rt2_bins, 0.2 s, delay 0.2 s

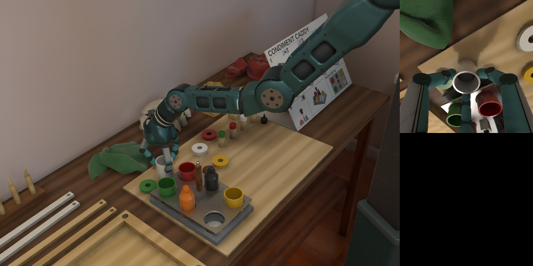R 440 381 68, 1 0 -100, -53 -85 0, 45, tips 0 -31 151, 27 16 152, -26 15 151. Base. Camera -532 614 887, 76 -28 -59, -37 -93 -5

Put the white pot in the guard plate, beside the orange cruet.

0 117 133 154 128 128 135 203 128 128 128 128 128 128 128 128 128 128 128 128
